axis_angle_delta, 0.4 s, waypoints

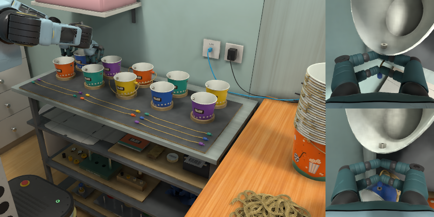R 656 -8 75, 53 -5 -85, -85 -6 -53, 0, tips 19 -4 111, 19 7 111, -19 7 110, -19 -7 110. L 655 176 84, 56 3 -83, -83 -5 -56, 0, tips 19 4 110, 19 -7 111, -19 -7 110, -19 7 110. Base. Camera -577 -1138 707, 75 44 -50, 51 -86 1

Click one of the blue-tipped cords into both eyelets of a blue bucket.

right position: 0.1 0.0 0.0; rotation: 0.12 -0.97 0.20 0.1; thumb: 0.0 0.5 -0.4; index: 0.0 -0.8 -0.6; middle: 0.0 -0.5 -0.3; ring: 0.0 0.5 -0.3
left position: 0.0 -0.3 0.0; rotation: 0.02 -0.96 -0.27 0.1; thumb: 0.0 -0.4 -0.3; index: 0.0 0.7 -0.5; middle: 0.0 0.4 -0.3; ring: 0.0 -0.4 -0.3
base: 0.0 0.0 0.0
